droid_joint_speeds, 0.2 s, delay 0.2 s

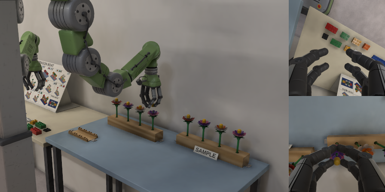R joints -2 13 26 75 118 150 34, 546 -180 961, 0 0 -100, 7 100 0, 0, tips 18 -7 146, 18 7 146, -18 14 147, -18 -14 147. L joints 44 -33 77 66 125 141 13, 333 441 976, 0 0 -100, -38 93 0, 36, tips 18 26 147, 18 -26 147, -18 -25 147, -18 26 147. Torso joints 810. Base. Camera -650 -1084 1453, 75 59 -29, 62 -78 1

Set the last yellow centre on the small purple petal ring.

[0.01, 0.05, -0.18, 0.05, 0.18, -0.21, 0.17, 1.00, 0.000, 0.000, 0.000, 0.000, 0.000, 0.000, 0.000, 0.000, 0.000, 0.000, 0.000, 0.000, 0.00, 0.00, 0.00, 0.00, 0.00, 0.00, 0.00, 0.71, 0.000, 0.000, 0.000, 0.000, 0.000, 0.000, 0.000, 0.000, 0.000, 0.000, 0.000, 0.000, 0.000, 0.000, 0.000, 0.00]
